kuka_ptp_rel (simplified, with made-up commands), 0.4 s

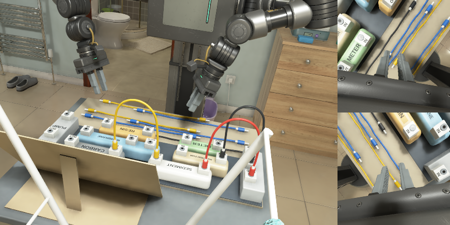R joints 105 46 -115 116 -49 4 -91, 508 -217 139, 14 38 -92, 94 -35 0, 24. L joints 105 29 -114 117 -49 -4 -69, 498 108 140, 16 -35 -92, -91 -42 0, 19. Torso joints 783. Base. Camera 1370 210 648, -83 -17 -53, -25 96 9

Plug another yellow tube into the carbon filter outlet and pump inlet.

R: PTP_REL {A1 6.54, A2 -3.49, A3 -4.91, A4 9.21, A5 -11.01, A6 0.24, A7 3.38}
L: PTP_REL {A1 4.22, A2 -8.40, A3 -0.75, A4 6.25, A5 -9.48, A6 5.69, A7 7.97}
SET_torso({t1 -1.3})
